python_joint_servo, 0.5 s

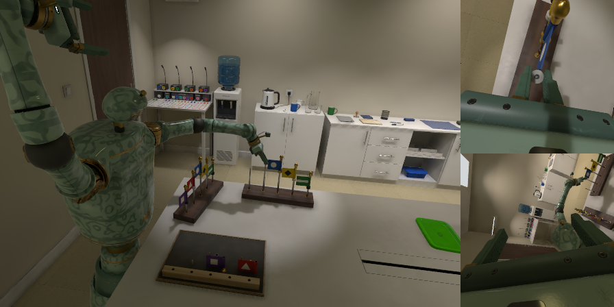R joints 153 42 -35 62 -94 126 -154, 208 -246 894, 25 95 -21, 46 -31 -84, 110. L joints 85 67 -78 72 98 -67 -151, 617 539 229, 53 5 -84, 9 -100 0, 20. Torso joints 309. Base. Camera 685 -914 901, -17 90 -40, 98 20 3
right.servo_j([2.672, 0.731, -0.616, 1.076, -1.646, 2.207, -2.694])
right.gripper.move(0.110)
left.servo_j([1.492, 1.176, -1.355, 1.251, 1.705, -1.167, -2.638])
left.gripper.move(0.020)
torso.move(0.309)
base.move(0.000, 0.000, 0.000)

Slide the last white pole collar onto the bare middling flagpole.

left.servo_j([1.397, 1.163, -1.363, 1.231, 1.657, -1.041, -2.673])
left.gripper.move(0.000)
